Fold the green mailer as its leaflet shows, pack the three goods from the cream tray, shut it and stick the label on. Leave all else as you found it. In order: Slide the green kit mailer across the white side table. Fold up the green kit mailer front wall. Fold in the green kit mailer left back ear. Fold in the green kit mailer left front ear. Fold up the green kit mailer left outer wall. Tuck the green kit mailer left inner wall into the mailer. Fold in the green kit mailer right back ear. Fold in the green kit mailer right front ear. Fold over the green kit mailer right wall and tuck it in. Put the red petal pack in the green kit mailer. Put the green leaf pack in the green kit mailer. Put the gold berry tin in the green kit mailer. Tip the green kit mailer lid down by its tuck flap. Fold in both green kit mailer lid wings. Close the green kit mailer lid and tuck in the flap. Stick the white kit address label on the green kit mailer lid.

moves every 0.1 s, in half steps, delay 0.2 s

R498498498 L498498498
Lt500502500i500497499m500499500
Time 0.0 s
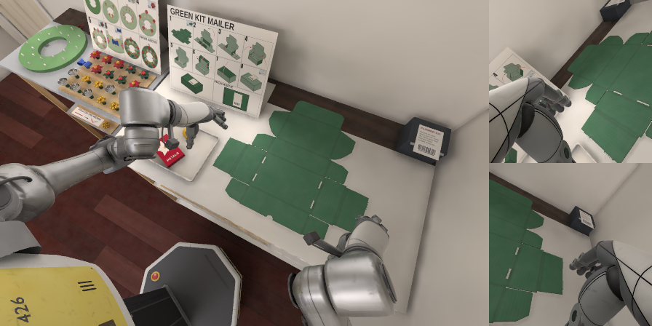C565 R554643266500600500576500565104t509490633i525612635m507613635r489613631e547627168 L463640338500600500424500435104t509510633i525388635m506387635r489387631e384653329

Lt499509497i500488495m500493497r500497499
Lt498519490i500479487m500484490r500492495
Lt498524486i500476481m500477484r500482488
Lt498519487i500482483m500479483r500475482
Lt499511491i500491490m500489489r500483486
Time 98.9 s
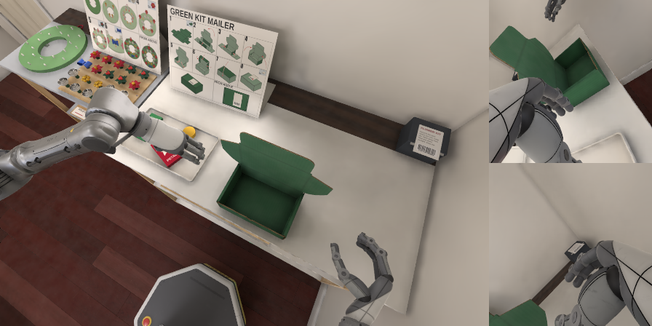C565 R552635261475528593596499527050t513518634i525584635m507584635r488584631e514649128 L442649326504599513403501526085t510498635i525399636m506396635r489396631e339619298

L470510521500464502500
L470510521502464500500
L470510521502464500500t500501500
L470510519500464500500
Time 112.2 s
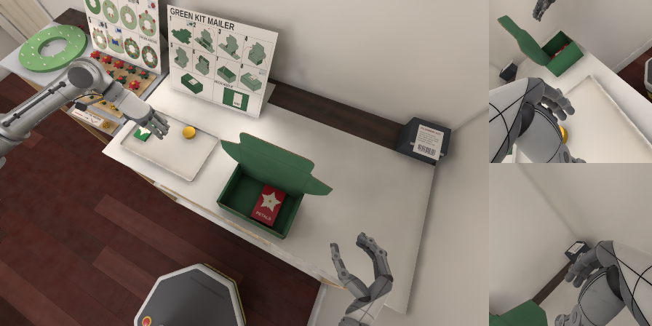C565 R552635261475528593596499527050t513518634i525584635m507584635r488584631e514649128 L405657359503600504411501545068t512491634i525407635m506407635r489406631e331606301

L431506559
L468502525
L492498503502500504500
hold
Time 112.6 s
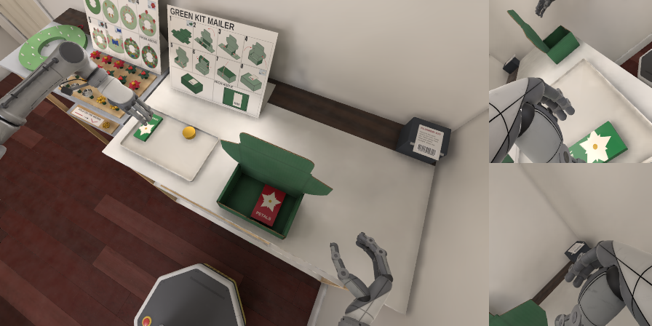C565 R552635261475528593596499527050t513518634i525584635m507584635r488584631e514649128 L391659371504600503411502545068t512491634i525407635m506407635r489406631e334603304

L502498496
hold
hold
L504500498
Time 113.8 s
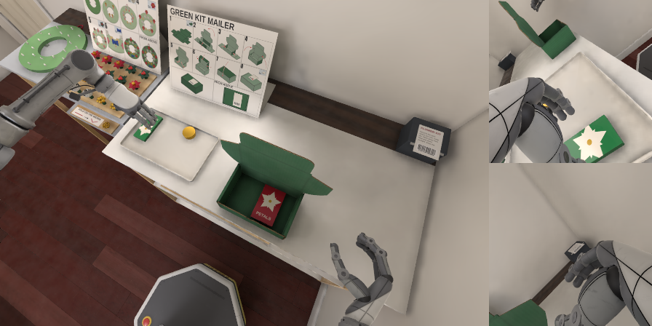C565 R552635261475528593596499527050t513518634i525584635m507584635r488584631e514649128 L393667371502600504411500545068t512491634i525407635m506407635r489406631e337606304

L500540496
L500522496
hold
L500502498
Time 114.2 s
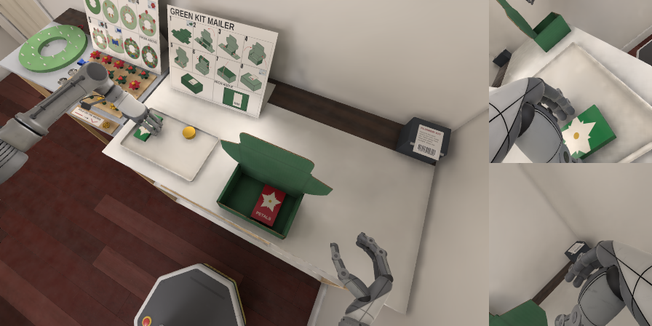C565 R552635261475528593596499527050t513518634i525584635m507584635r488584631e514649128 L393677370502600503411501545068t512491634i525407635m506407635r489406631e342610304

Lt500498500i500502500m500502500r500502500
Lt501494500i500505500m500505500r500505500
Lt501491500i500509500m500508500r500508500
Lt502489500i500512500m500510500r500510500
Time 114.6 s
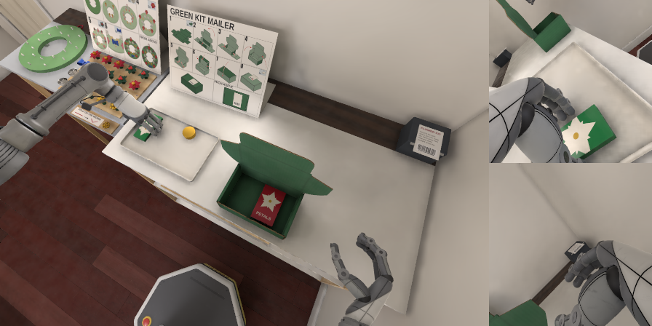C565 R552635261475528593596499527050t513518634i525584635m507584635r488584631e514649128 L393677370503600504411501545065t512490634i525408635m506409635r489408631e342610304

Lt501495500i500508500m500503500r500506500
Lt500494500i500503500m500501500r500504500
Lt501486498i499505499m500503499
Lt501480497i499509499m500506499
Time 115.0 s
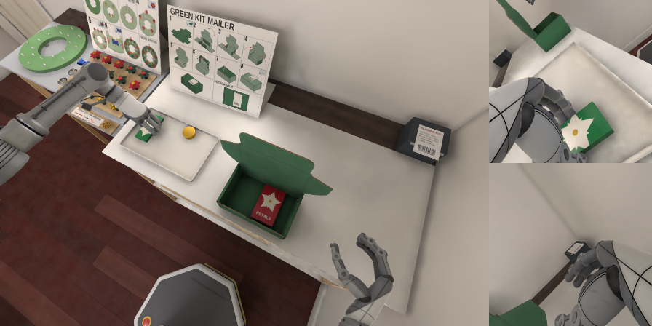C565 R552635261475528593596499527050t513518634i525584635m507584635r488584631e514649128 L394677370503600504411501545053t513484634i525414635m506415636r489416631e342610304

Lt501482497r500503499
Lt501481497i499512499m500509499
Lt501481496m500509498
Lt501480496
Lt501480496
L498500498t501480496
L498484496t501480496
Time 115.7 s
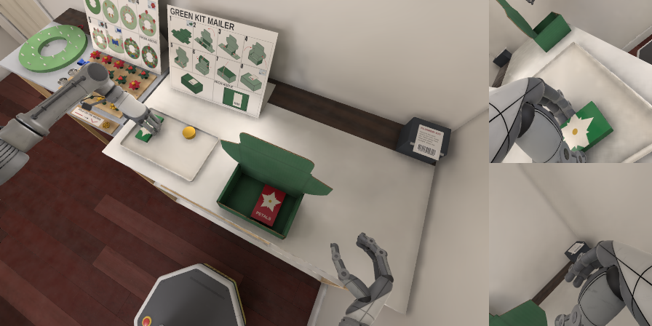C565 R552635261475528593596499527050t513518634i525584635m507584635r488584631e514649128 L394677370503600504411501545049t513481634i525415635m506416636r489416631e342610304

L499464494t501480496
L503438488t500480496
L512424477t500480496e464474497
L532432459t500480496
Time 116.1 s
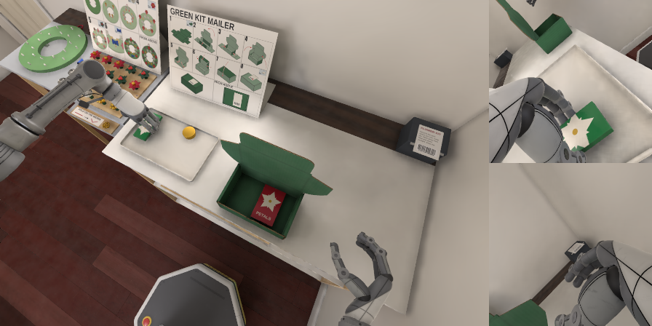C565 R552635262475528593596499527050t513518634i525584635m507584635r488584631e514649128 L394673370502600504411500545049t513481634i525416635m506416635r489417631e340610303

L555452443t500480496
L576470429t500480496
L589480422t500480496
L591484417t500480496
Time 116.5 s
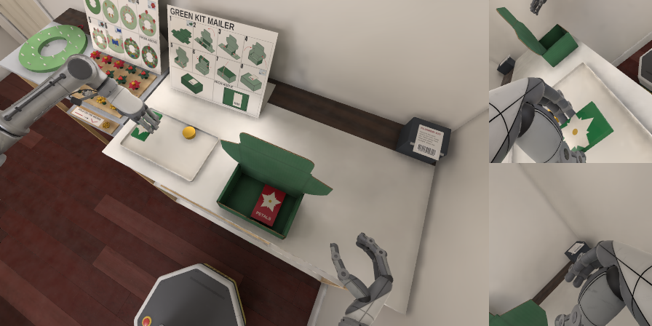C565 R552635261475528593596499527050t513518634i525584635m507584635r488584631e514649128 L402660360502600505411499545049t513481634i524416635m506416635r489417631e332607302

L591482417t500480496
L591482417t500480496
L591484417t500480496
L591484419t500480496
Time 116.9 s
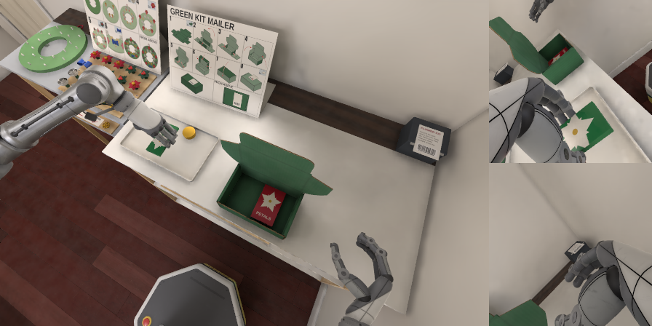C565 R552635261475528593596499527050t513518634i525584635m507584635r488584631e514649128 L421657343501600504411499545049t513481634i524416635m506416635r489417631e333611300

L591484419t500480496
L596484425t500480496
L598488431t499480496i500511498
L603492436t499480496
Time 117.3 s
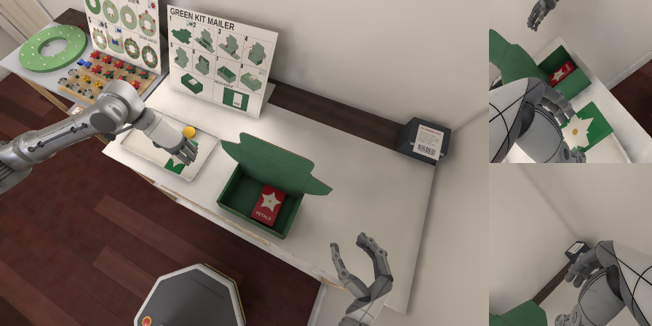C565 R552635261475528593596499527050t513518634i525584635m507584635r488584631e514649128 L441654326501600504411499545049t513481634i524416635m506416635r489417631e340615300

L605496442t499480496
L608498448t499480496i499510499
L610498448t499480496
L610498448t499480496
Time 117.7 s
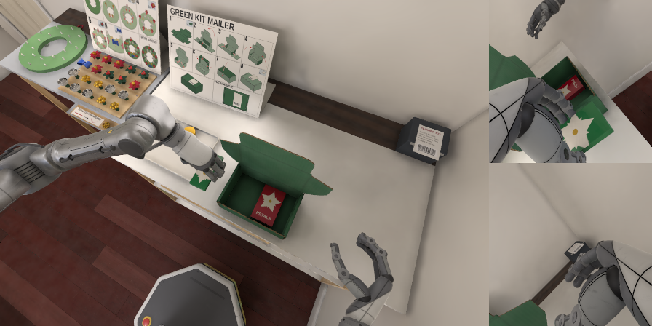C565 R552635261475528593596499527050t513518634i525584635m507584635r488584631e514649128 L467653311501600504411500545049t513481634i525416635m507416635r489417631e362620302

L610498450t499480496
L608500450t499480496r500502500
L606500450t499480496
L598506455t499480496
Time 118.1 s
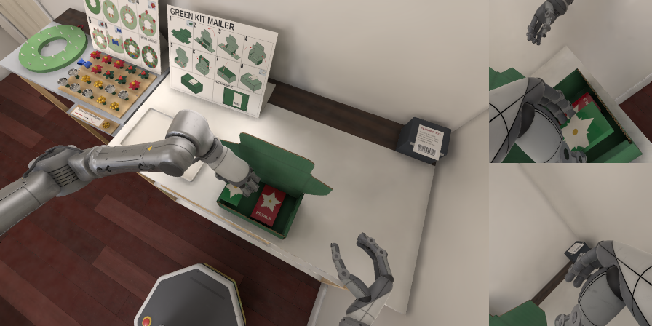C565 R553635261475528593596499526050t513518634i525584635m507584635r488584631e514649128 L488653301501600503411499545049t513481634i525416635m507416635r489417631e379621302

L583516462t499480496
L548538480t499480496
L516558497t499480496
L498568504t499480496
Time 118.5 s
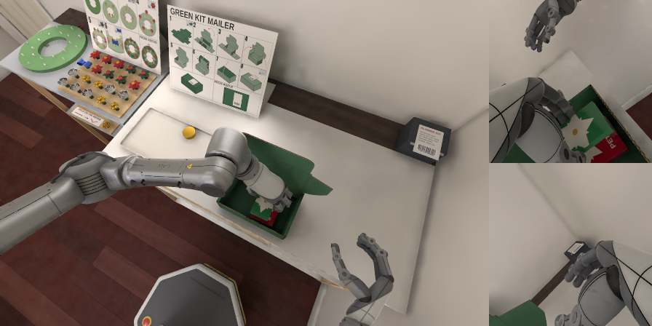C565 R553635261475528593596499527050t513518634i525584635m507584635r488584631e514649128 L508655292501600504411500546049t513481634i525416635m507416635r489417631e399620297

L495566507t499480496
L496554502t499480496
L498540500t499480496
L498520498t499480496
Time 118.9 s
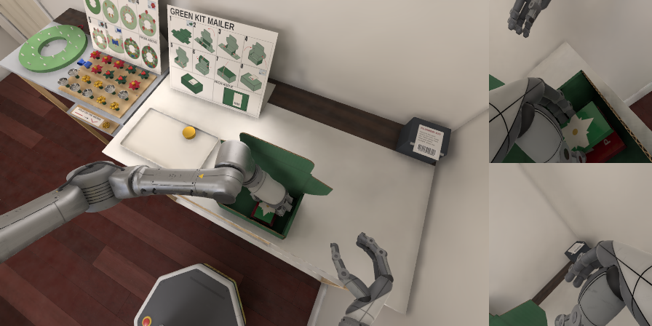C565 R552635261475528593596499527050t513518634i525584635m507584635r488584631e514649128 L509670293502600504411500545049t513481634i525416635m507416635r489417631e401625293

Lt499480496
L496500500t499480496
Lt499480496
Lt499485498i500508499m500506499
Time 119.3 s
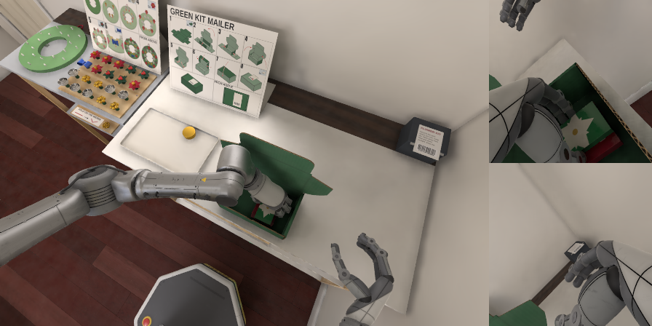C565 R553635261475528593596499527050t513518634i525584635m507584635r488584631e514649128 L509673293502600504411500545049t513481634i525416635m507416635r489417631e401627291

Lt499495500i500503500m500502500r500501500
Lt500501500i500499500m500499500r500499500
hold
Li500499500m500499500r500498500
Lt500500499i500498500m500499500
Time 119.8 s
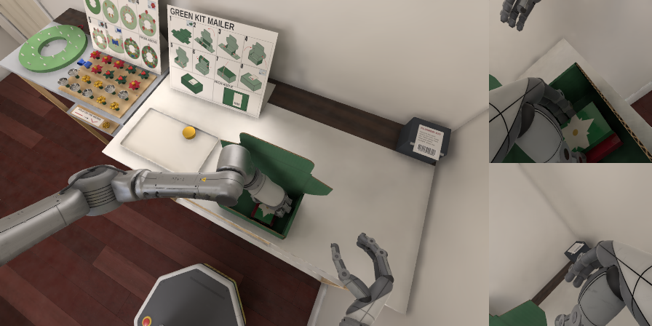C565 R553635261475528593596499527050t513518634i525584635m507584635r488584631e514649128 L509673293502600504411500545052t513483634i525415635m507416636r489416631e401627291

Lt500502500i500496500m500497500r500497500
Lt499506500i500492500m500494500r500494500
Li499491500r500494500
Li500496500
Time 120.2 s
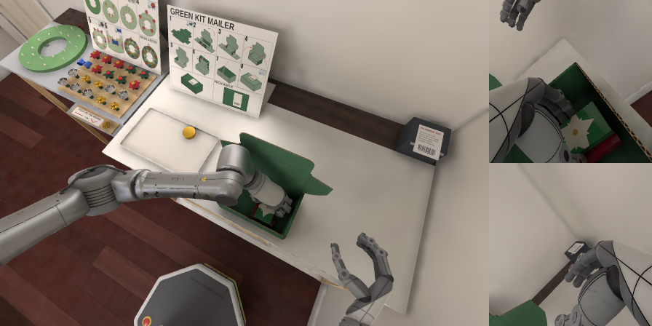C565 R552635261475528593596499527050t513518634i525584635m507584635r488584631e514649128 L509674293502600504411500545056t513485634i525413635m507413636r489413631e401627291

L498492498t500501500i500501500
L498452498
L494414501t500499500m500501500
L482404506i500501500
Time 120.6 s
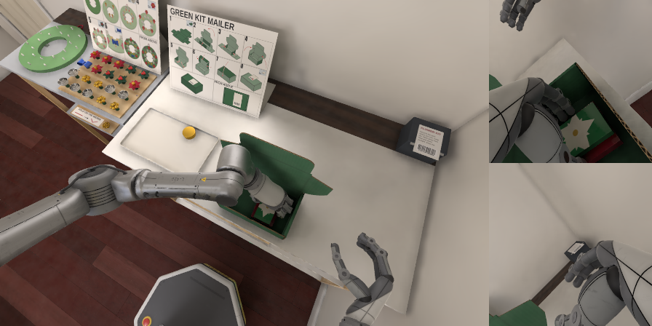C565 R553635261475528593596499527050t513518634i525584635m507584635r488584631e514649128 L509672293502600504411500545066t512490634i525408635m507409636r489408631e401627291

L463420513500502500500i500501500
L430452530
L400480545500504500500
L384496553500506500500
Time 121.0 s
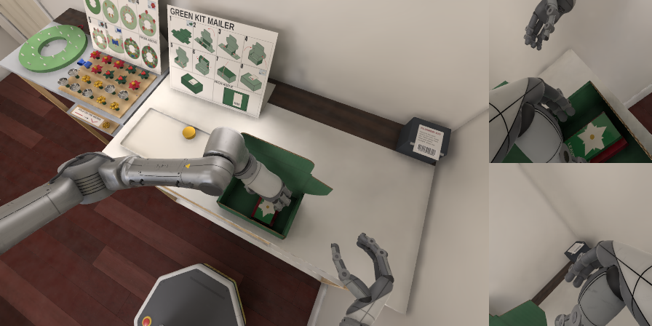C565 R553635261475528593596499527050t513518634i525584635m507584635r488584631e514649128 L504654295503600505411500546064t512489634i525409635m507409636r489408631e398621297

L383498555500506500500
L383498555500504500500
L382498553500504502500
L382498553500506502500
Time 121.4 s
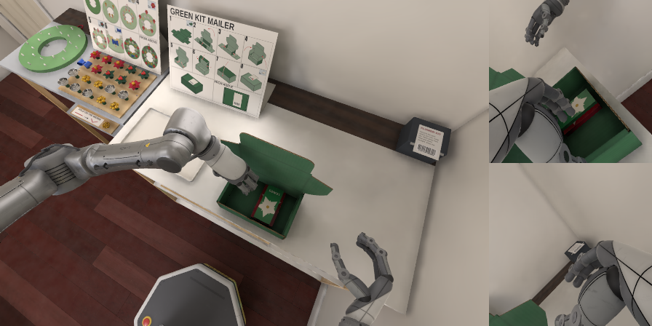C565 R552635261475528593596499527050t513518634i525584635m507584635r488584631e514649128 L481653307504600505413501549064t512489634i525409635m507409636r489408631e377620302

L385498557500506502500
L396502568500506500500
L411504578500506500500
L428508593500508502500
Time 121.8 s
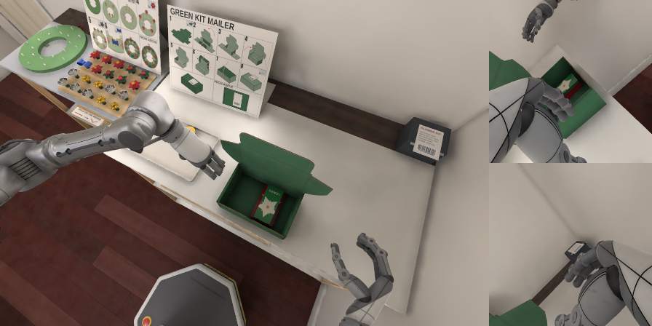C565 R552635261475528593596499527050t513518634i525584635m507584635r488584631e514649128 L454653321504600506415500553064t512489634i525409635m507409636r489408631e352616304

L445510603500510502500
L456512612500510502500
L462514616500510502500
L465512620500512502500
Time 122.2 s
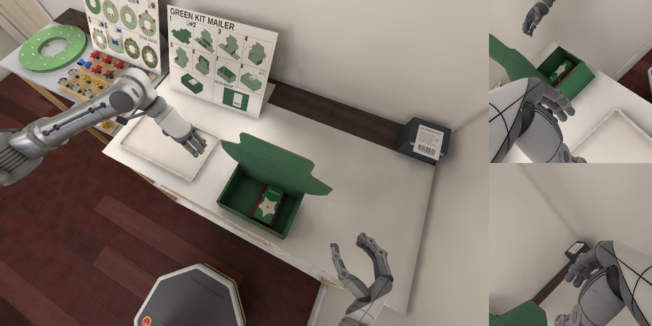C565 R552635261475528593596499527050t513518634i525584635m507584635r488584631e514649128 L443655340505600506419501558064t512489634i525409635m507409636r489408631e350611306

L468510611502510500500
L478506566502506502500
L490500521
L498498500504500502500
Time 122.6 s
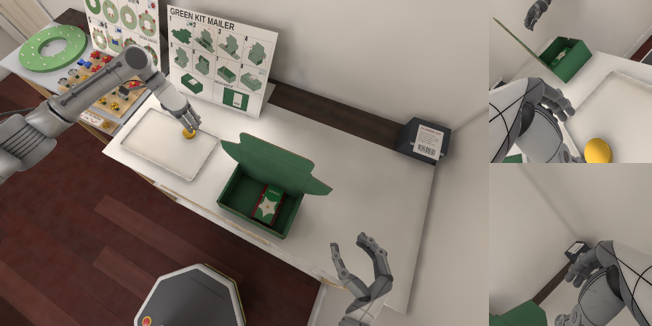C565 R552635261475528593596499526050t513518634i525584635m507584635r488584631e514649128 L436658364506600504423502564064t512489634i525409635m507409636r489408631e363603311

hold
hold
hold
L500498498
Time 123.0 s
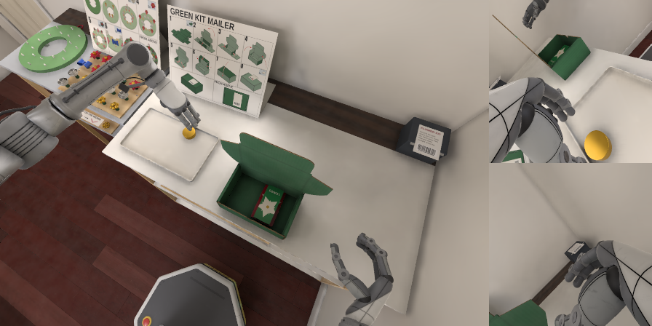C565 R552635261475528593596499527050t513518634i525584635m507584635r488584631e514649128 L436658365505600506424500564064t512489634i525409635m507409636r489408631e365602312

L498516496
L498548496
L498566498
L498562498
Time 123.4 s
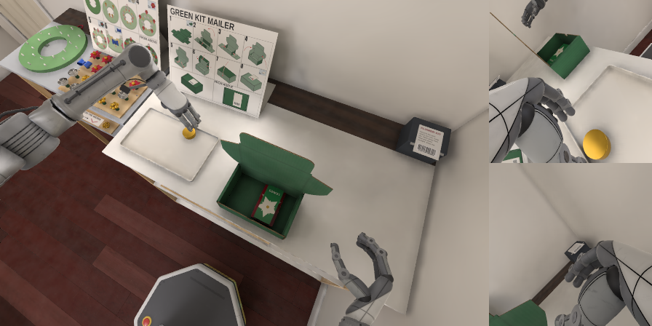C565 R552635261475528593596499527050t513518634i525584635m507584635r488584631e514649128 L436661365505600506424500564064t512489634i525409635m507409636r489408631e366603312

L498550498
L500542498
L500528498
L500512496
